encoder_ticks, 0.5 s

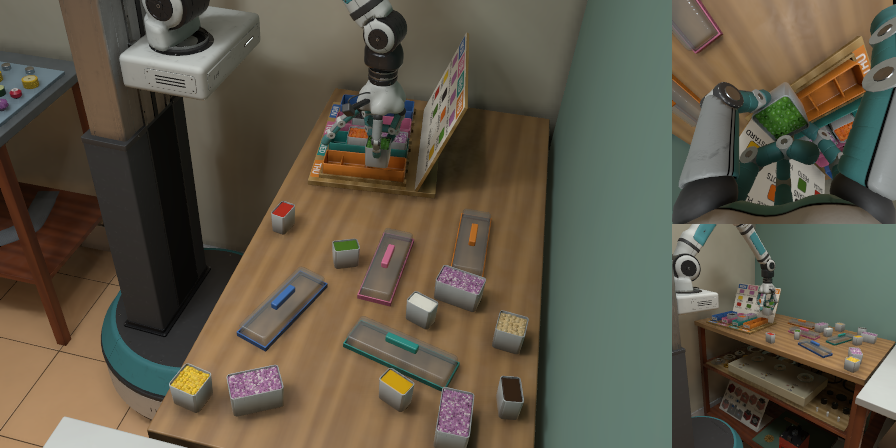R joints 7 27 112 0 40 -105, 549 -62 142, 1 0 -100, -13 99 0, 51, tips 0 -38 147, 110 -36 130, 17 26 146, -20 25 146, 20 7 94. Torso joints 770. Base. Camera 823 -1297 954, -22 74 -64, 95 30 2
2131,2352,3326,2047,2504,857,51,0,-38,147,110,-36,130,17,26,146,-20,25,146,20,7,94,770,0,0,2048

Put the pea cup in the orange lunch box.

2070,2303,3472,2047,2413,907,36,0,-25,143,112,-37,128,15,18,143,-17,19,144,20,7,93,770,0,0,2048
